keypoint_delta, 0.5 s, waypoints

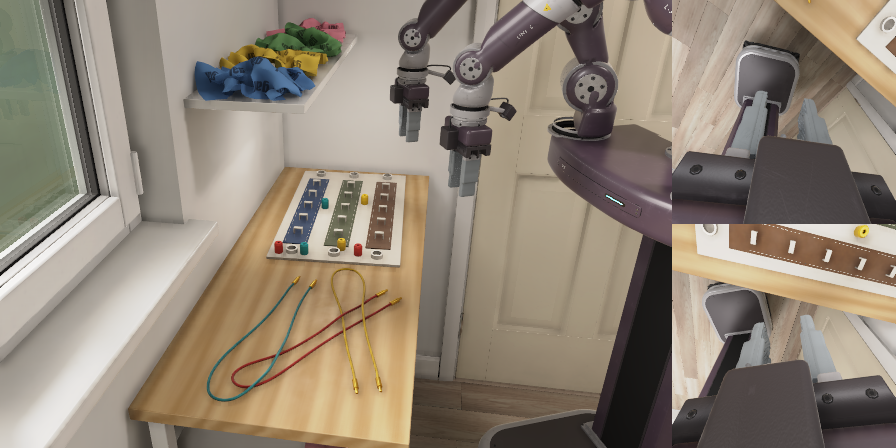R 170 457 1355, 0 100 0, -27 0 96, 34. L 235 451 1042, 0 100 0, -28 0 96, 34. Base. Camera 713, 0 46 89, 100 0 0

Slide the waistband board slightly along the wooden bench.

R493503501502500500502500500 L493502501502501499502501499 B595454372
